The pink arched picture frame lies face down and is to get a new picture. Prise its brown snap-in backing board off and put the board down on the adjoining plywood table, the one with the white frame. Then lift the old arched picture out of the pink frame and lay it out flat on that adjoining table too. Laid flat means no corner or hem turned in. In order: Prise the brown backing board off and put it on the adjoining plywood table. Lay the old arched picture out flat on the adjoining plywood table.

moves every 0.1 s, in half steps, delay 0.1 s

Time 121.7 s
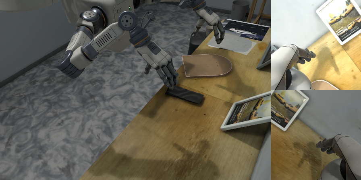C543 R511617392500600500580500441096t515488623i521606624m504606625r487607622l472604602e432602399 L569623461500600500420500560096t515512623i521394624m504394625r487393622l472396602e563600539

hold
R500506500 L500506500
R500520500e500518500 L500520500e500520500
R500536500e500538500 L500536500e500536500
R500544500e500544500 L500544500e500544500
R500542500e500542500 L500542500e500542500
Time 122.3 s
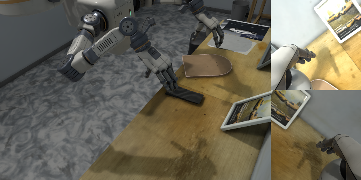C543 R511623392500600500580500441096t515488623i521606624m504606625r487607622l472604602e432606399 L569629461500600500420500560096t515512623i521394624m504394625r487393622l472396602e563605539

R500534500e503538500 L500534500e501538498
R500518500e503522500 L500516500
R500504500
hold
hold
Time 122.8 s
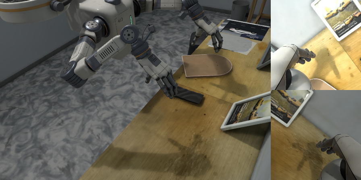C543 R511628392500600500580500441096t515488623i521606624m504606625r487607622l472604602e432613399 L569634461500600500420500560096t515512623i521394624m504394625r487393622l472396602e563612539

hold
Rt500503501i500497501m500496500r500497500l500498501 L518508539495510496500t500497501i500503501m500504500r500504500l500502501
Rt500512501i500488501m500488500r500488500l500491505 L535516579490520493500t500489501i500512501m500512500r500512500l500509505
Rm500488500r500488500l500492504 L542518600490522490500t500488501m500512500r500512500l500508504
Rt500512500i500489500m500488500r500489500l501493503 L540518596490522490500t500488500i500511500m500512500r500512500l501507503
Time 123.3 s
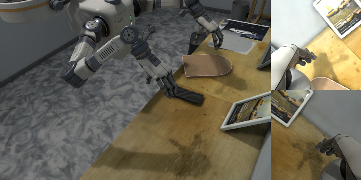C543 R511628392500600500580500441087t515496625i521597626m504598625r488598622l472599605e432613399 L574637472503600495426506567087t515505625i521403626m504402625r488402622l472401605e562614551

Rt500511500i500489500m500488500r500488500l501489503 L540518590490522493500t500489500i500511500m500512500r500512500l501511503
Rt500513500i500488500m500488500r500488500l500487502 L542518594490524493500t500488500i500512500m500512500r500512500l500513502
Rt500513500i500489500m500488500r500488500l499489500 L542518594489524492500t500487500i500511500m500512500r500512500l499511500
Rt500511500i500489500m500488500r500488500 L542518594490522490500t500489500i500511500m500512500r500512500
Rt500510500i500488500m500488500r500488500l500492499 L540516590490522490500t500490500i500512500m500512500r500512500l500508499
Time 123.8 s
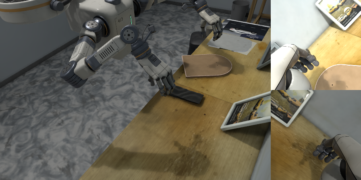C543 R511628392500600500581500441054t515513624i521581626m504581625r488582622l473580610e432613399 L584641495508599485441517579054t515488625i521419626m504419625r488419622l473420610e546610585

Rt500508500i500494500m500495500r500495500l500495500 L539514585490522493500t500491500i500506500m500505500r500505500l500505500
Rt500503500i500496500m500496500r500496500l500495500 L528508556492514494500t500497500i500504500m500504500r500504500l500505500
Rt500503500 L512504521t500497500
Rt500505499i500495499m500497499 L502502501t500495499i500505499m500503499
Rt500502500i500499500m500499500 Lt500498500i500501500m500501500
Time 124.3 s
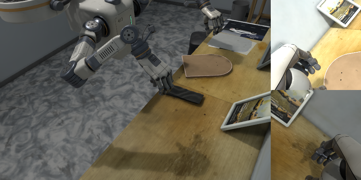C543 R511628392500600500580500441032t515523625i521570626m504570625r488570622l472572609e432613399 L592644512512596477454526585032t515477625i521430626m504430625r488430622l472428609e534601596

hold
R502502504501500498500 L498500499
R509504512508500496500t500499500
R519508522515500494500
R529510535524498488500
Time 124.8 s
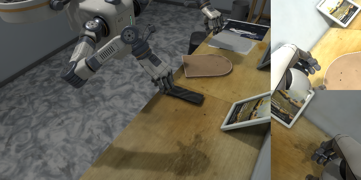C543 R513629394502600504580501441030t515525624i521569626m504569625r488570622l472572609e433613399 L592644512512597477454526585030t515475625i521431626m504431625r488430622l472428609e534601596

R537512551534500485500e510508500
R545512564543502483500e510508500
R551508579554502481500e514514501
R552502587566504479500e513518502
R553492595577510481500e515524504
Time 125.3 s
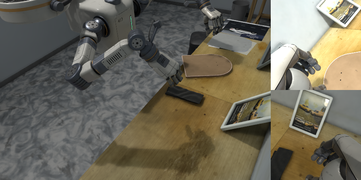C543 R525631412516589543581513443030t515524624i521569626m504569625r488570622l472572609e436616399 L592644512512597477454526585030t515475625i521431626m504431625r488430622l472428609e534601596

R552480597589514485500e519526504
R553464595600516490500e521530506
R549452585610518498500e520530507
R548440569620520503500e518532509
R549434545629522512500e517534510
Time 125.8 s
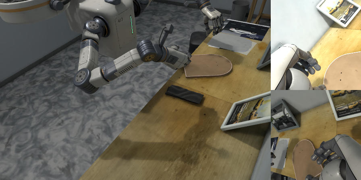C543 R539620439532520592575554462030t515524624i521569626m504569625r488570622l472572609e441624401 L592644512512597477454526585030t515475625i521431626m504431625r488430622l472428609e534601596

R551434519637524521500e518538513
R553444490644524529500e518540516
R553462467643518536500e517540518
R552482451644514539500e517538520
R549500449641510539500e516536519
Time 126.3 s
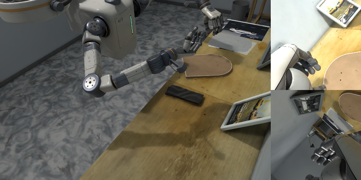C543 R554602437558431543555572542030t515524624i521569626m504569625r488570622l472572609e446634404 L592644512512597477454526585030t515475625i521431626m504431625r488430622l472428609e534601596

R543520453635506540500e516532519
R541542459630502540500e516530519
R539564469627500544500
R535580484622498544500
R528584503615498544500
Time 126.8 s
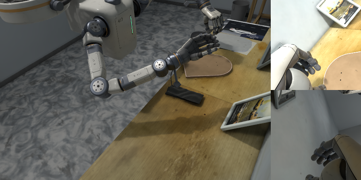C543 R567613423585463461541499591030t515524624i521569626m504569625r488570622l472572609e451642410 L592644512512597477454526585030t515475625i521431626m504431625r488430622l472428609e534601596

R519590522606496545500
R511592538596494545500
R505590549589494545500e511518518
R498580559582494544500e511520518
R491574566575494544500
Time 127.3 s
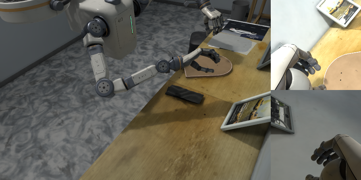C543 R571641432585541466553443563030t515524624i521569626m504569625r488570622l472572609e454648415 L592644512512597477454526585030t515475625i521431626m504431625r488430622l472428609e534601596

R485566566566494542500
R482556564557494538500
R481544558547494533500
R480534553538494529500
R483524542530494523500
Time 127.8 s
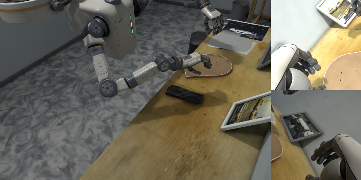C543 R565658450563578504573439533030t515524624i521569626m504569625r488570622l472572609e456651418 L592644512512597477454526585030t515475625i521431626m504431625r488430622l472428609e534601596

R486518532522496517500
R490512520514498511500
hold
R499500502502500501500
hold
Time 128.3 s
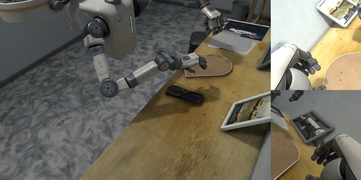C543 R562662457553583518579444526030t515524624i521569626m504569625r488570622l472572609e456652420 L592644512512597477454526585030t515475625i521431626m504431625r488430622l472428609e534601596

hold
hold
R501516508500492500500 L527528500497496498500
R502530517500484500500 L554556498494494495500
R503536520500482497500 L565568497491494496500
R501534518501484496500 L562564497491494496500
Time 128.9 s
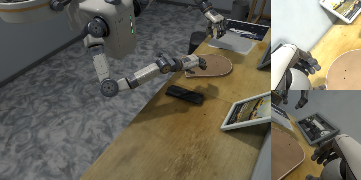C543 R562666460552583522576444532030t515524624i521569626m504569625r488570622l472572609e457651419 L600652511514596474453530583030t515475625i521431626m504431625r488430622l472428609e537604594

R500536520501484498500 L563564500492494494500
R501536518501484498500 L564566498490494493500
R501532516501486498500 L560564497490494493500
R500530513501490498500 L551560499492494494500
R502530511 L533554500
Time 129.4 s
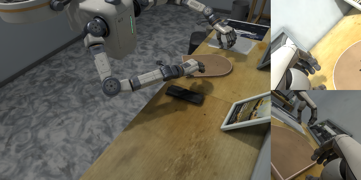C543 R562675465550581530570442541030t515524624i521569626m504569625r488570622l472572609e459649417 L617669510521592467450539577030t515475625i521431626m504431625r488430622l472428609e545615586

R501530508 L514548498e510526480
R498524509 L501542496500500497500
R499518512 L495534494
R500512513 L489526492
R499506514 L490514490
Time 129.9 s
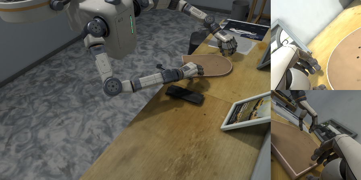C543 R562681468550581531569441542030t515524624i521569626m504569625r488570622l472572609e460651419 L619681509522591466450541576030t515475625i521431626m504431625r488430622l472428609e547623581

R492504517 L491504488
R486502519 L496500489
R479502522 L498500489
R475502524 L498500486
R470502530t502498501 L499500484
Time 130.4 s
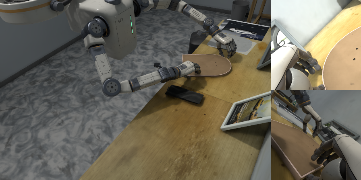C543 R559682473550581530569441542029t514526624i521569626m504569625r488570622l472572609e458653421 L617682506523591466450541576030t515476625i521431626m504431625r488430622l472428609e547624580

R469502534 L499500482
R468502539 L497500480
R469502541t502497501 L494500478
R469502544 L492500477
R471504545t503496500 L491500478
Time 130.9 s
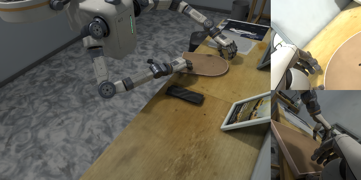C543 R551682481550581530569441542028t514526624i521569626m504569625r488570622l472572609e450660427 L617682502522591466450541576030t514476625i521431626m504431625r488430622l472428609e549624578

R472504547499498502500 L490500477
R472504547 L488500476
R477504543500500500500t502495501 L487500478t502500500
R481502541 L487500480
R484500538 L486500482t502501499
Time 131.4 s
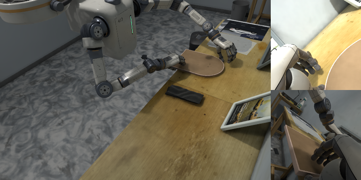C543 R543682494550581530569442542032t516522625i521569626m504569625r488570622l472572609e445667437 L614682495522591466450541577029t515475624i521431626m504431625r488430622l472428609e551622576

R486500532 L486502485
R490500527t500501500 L490502487
R492500521t499502500 L493500490
R492498507502500497500t499503500 L499490494t501501501
R492494494505500494500t499503499 L508476499
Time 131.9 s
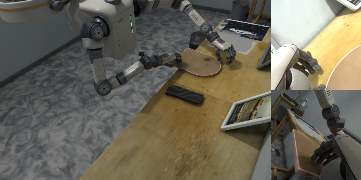C543 R540682501550581530569441542033t516521625i521569626m504569625r488570622l472572609e442670444 L611682491522591466450541577030t516476623i521431626m504431625r488430622l472428609e552619574

R493492490504500491500 L510458500t499500501
R493494490506498489500 L500446503e508444503
R494492491507498488500 L485444516503500502500e496436519
R497492490511498486500e495490486 L470446533505502504500e478450539
R499490494510498483500e495486471 L455448543505504504500e459476557
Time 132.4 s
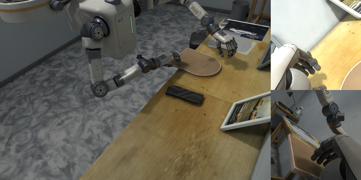C543 R538679499558574535562432539030t515524624i521569626m504569625r488570622l472572609e438668440 L610669493522592467450539577030t515476625i521431626m504431625r488430622l472428609e553608576

R499490492512500481500 L444450551506504505500e445500569
R499490492513498480500 L442448557508504506500
R499492492513498480500 L439444557508504506500
R499492492513498480500 L439446557508506506500
R499490492513498480500 L439446557509506504500
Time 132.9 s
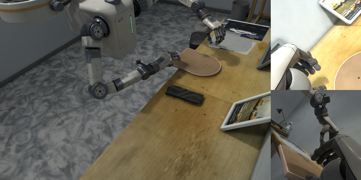C543 R538677497568559543550419532030t515524624i521569626m504569625r488570622l472572609e439664431 L596657506517594471451533581030t515476625i521431626m504431625r488430622l472428609e538608593

R500490493512498481500 L439446557508506503500
R499492494512498481500 L441446558508506506500
R498494496508498486500 L457462543
L481484518503504502500
R501500498501500498500
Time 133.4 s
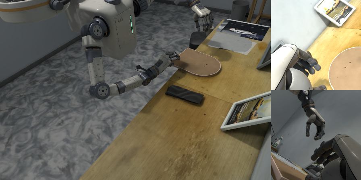C543 R538673496576541550534409523030t515524624i521569626m504569625r488570622l472572609e442661426 L581643521513596477454527585030t515476625i521431626m504431625r488430622l472428609e521613602

hold
hold
Lt503503500i500502500m500503500r500503500l500502500
Lt504519500i501508501m500512499r500512498l500513499
Lt505525501i501508500m500516493r500516494l501515498
Lt504528499i500509500m501515493r501515494l503514497
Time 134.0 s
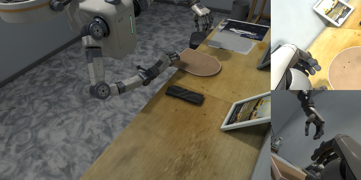C543 R538674495576541550534409523030t515524624i521569626m504569625r488570622l472572609e442661426 L581643521512597477454526585032t518482625i521434626m504435625r487435621l472432609e521613603

Lt503527495i499511498m501515491r502514492l505513495
Lt501525492m501513490r502513491l505512494
Lt500521491m500513490r501513491l504512494
Lm500512488r501512490l504511493
Lm500511488r501511489l504510492
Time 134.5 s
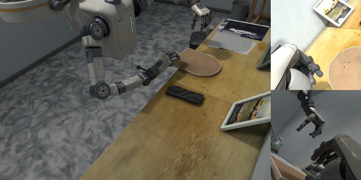C543 R538673495576541550534409523030t515524624i521569626m504569625r488570622l472572609e442661426 L581643521512597477454526585055t522524619i521448625m505460610r490459608l478455601e521613603

Lm500510487r502510488l504509491
Lm500506489r501509488l504509490
Lm500503492r501508488l505507490
R499502502 L500500500501500498500m500501494r501504490l504505492
R495508504501500498500 L501498498511504488500m500500494r500502493l504502493
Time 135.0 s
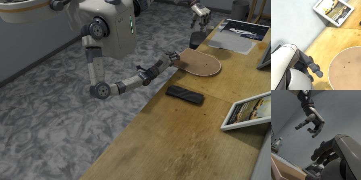C543 R538674495576541550534409523030t515524624i521569626m504569625r488570622l472572609e442661426 L581643521512597477454526585054t521529615i521448624m505474592r492475590l481470588e521613603

R488516506502500497500 L501496498520510477500m500499495r500500494l503501494
R487520508504500495500 L500494500523512472500m500499495r499499495l503500495
R491522508 L500494500525512474500m500499495r499498496l503500495
R498520506 L501496498525512474500m500499495r499498496l503500495
R503518502 L500498500525512474500m500498495r499498496l503500495
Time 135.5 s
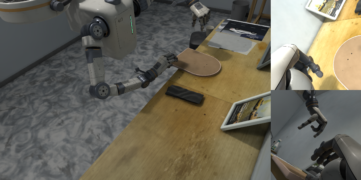C543 R536677497577538551531407521030t515524624i521569626m504569625r488570622l472572609e442662428 L581642522529595492466518592054t521529615i521448624m505473583r492477579l482473579e522612602

R505512504 L500496500523512472500m500498496r499498496l503499495
R505504506 L503498500525512474500m500498496r499498496l502499495
R507502508 L506500499526512475500m500498496r499498496l502499495
R508500506 L510502500526512475500m500498496r499497496l502499495
R505500504 L518504499528510473500m500497496r500497496l502499495
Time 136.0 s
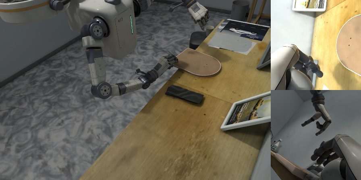C543 R537680498577538551531407521030t515524624i521569626m504569625r488570622l472572609e444663430 L583641522550586508478504598056t521529615i521448624m505470576r492474572l482472573e525610601

L526506499529508475500m500497496r500497496l502499495
R500498500 L528508499528508476500m500497496r499497496l501498496
R498494499t499500501 L530510500528508476500m500497496r499497497l501498496
R497490498 L527510500529508475500m500497496r499497497l501498496
R498488499 L524510501528506473500m500497497r499497497l501498496
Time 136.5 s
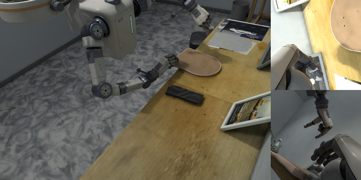C543 R538680499577538551532408521030t515524624i521569626m504569625r488570622l472572609e444663430 L590642523572565524486479597058t521529615i521448624m505465569r491469564l481470565e532607597

R500486500 L524510501528506473500m500497497r499497497l500498496
R502486501 L524512501529508475500m500497497r499496497l500498496
R503490502 L520512503529508475500l500498497
R505494506 L518512503526506475500l500497497
R508498509 L515512504525506474500l500497497
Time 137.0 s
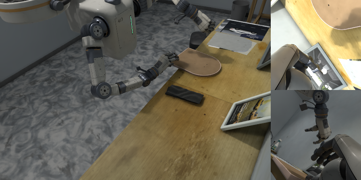C543 R538676499577538551532408521030t515524625i521569626m504569625r488570622l472572609e443663430 L598644524586538533485457589061t521529615i521448624m505460564r490463559l480467559e538606593

R508500506 L512514504528508473500l500497497
R505500504 L506514505528508473500l500497497
L502516507526508472500
L497516508526508472500
L493516510528510473500
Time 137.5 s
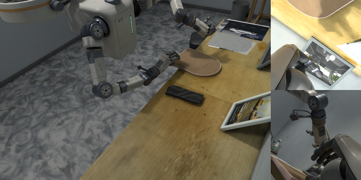C543 R539676500577538551532408521030t515524625i521569626m504569625r488570622l472572609e444663431 L600647525594507533478441578061t521529615i521448624m505460564r490463559l479462554e541608590

L486518509528510473500
L480518510526510472500
L472518511525512474500
L466518512524514475500
L456516512524516475500
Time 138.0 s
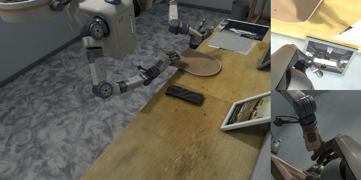C543 R539676500577538551532408521030t515524625i521569626m504569625r488570622l472572609e444663431 L597650527595478523469431565061t521529615i521448624m505460564r490463559l479462554e543611589

L446516512522518474500
L438514513522522474500
L429514511521524476500
L416510512517526478500
L410506510516528479500
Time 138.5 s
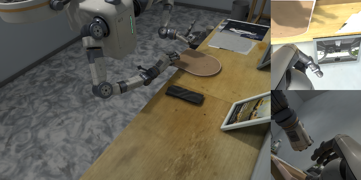C543 R539676500577538551532408521030t515524625i521569626m504569625r488570622l472572609e444663431 L580654530588453496463425555061t521529615i521448624m505460564r490463559l479462554e541613590

L419508511512528477500e488514506
L436512512510526473500e492524501
L448518513509524469500
L456518512507522468500
L463516512507522468500
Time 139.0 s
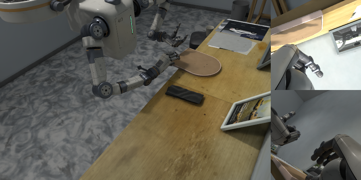C543 R539676500577538551532408521030t515524625i521569626m504569625r488570622l472572609e444663431 L559657532571436470459428556061t521529615i521448624m505460564r490463559l479462554e539618591

L466514512507522468500e494524498
L466514512507520468500e492522501
L465512513506522469500
L466510512504522468500
L469510511504522468500
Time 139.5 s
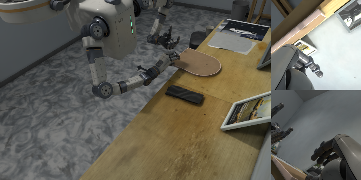C543 R539676500577538551532408521030t515524625i521569626m504569625r488570622l472572609e444664431 L548660535541422453451438561061t521529615i521448624m505460564r490463559l479462554e538624590

L469510511506522469500
L471518508506522472500e494516498
L478550499503514482500
L486582489e478578473
L489598484e462590471
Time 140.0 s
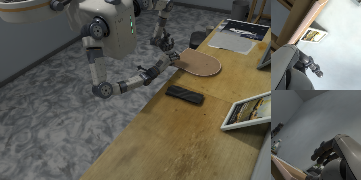C543 R539676500577538551532408521030t515524625i521569626m504569625r488570622l472572609e444663431 L539666536511417445449448568061t521529615i521448624m505460564r490463559l479462554e537631587

L489598484e448586473
L492594481e441582468
L498584476e446572459
L506560459
L515532444
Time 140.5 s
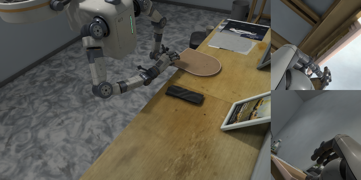C543 R539676500577538551532408521030t515524625i521569626m504569625r488570622l472572609e444663431 L536692531510417445449448569061t521529615i521448624m505460564r490463559l479462554e523655578

L523512432
L528502423
L529496419
L527496425
L517498455
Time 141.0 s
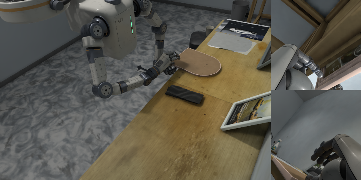C543 R539676500577538551532408521030t515524625i521569626m504569625r488570622l472572609e444663431 L542695512511417445449448568061t521529615i521448624m505460564r490463559l479462554e525659569

L506500485
hold
hold
R500502500 L502494501
L503488502
